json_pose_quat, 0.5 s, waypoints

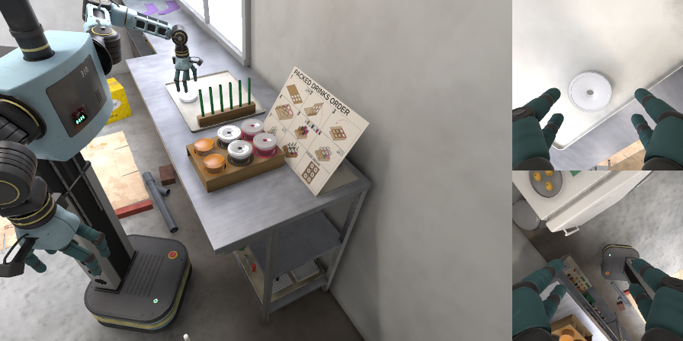R 307 -412 1189, 0 0 -100, -100 -9 0, 84, tips 18 -50 132, 19 50 131, -19 50 131, -19 -50 131. L 179 595 983, 0 -1 -100, -12 -99 1, 91, tips 19 53 131, 19 -54 131, -19 -54 131, -19 54 131. Base. Camera 673 -648 1698, -9 71 -70, 99 14 1
{"right": {"position": [0.307, -0.412, 1.189], "rotation": [0.001, -0.738, 0.674, 0.003], "gripper": 0.084, "thumb": [0.018, -0.050, 0.132], "index": [0.019, 0.050, 0.131], "middle": [-0.019, 0.050, 0.131], "ring": [-0.019, -0.050, 0.131]}, "left": {"position": [0.179, 0.595, 0.983], "rotation": [0.004, 0.998, -0.058, 0.001], "gripper": 0.091, "thumb": [0.019, 0.053, 0.131], "index": [0.019, -0.054, 0.131], "middle": [-0.019, -0.054, 0.131], "ring": [-0.019, 0.054, 0.131]}, "base": [0.000, 0.000, 0.000]}

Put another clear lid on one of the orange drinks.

{"right": {"rotation": [0.000, -0.738, 0.674, 0.002], "middle": [-0.019, 0.050, 0.132]}, "left": {"position": [0.169, 0.608, 0.962], "rotation": [0.000, 0.998, -0.059, 0.000], "thumb": [0.019, 0.054, 0.131], "index": [0.019, -0.053, 0.132], "middle": [-0.019, -0.054, 0.132]}}
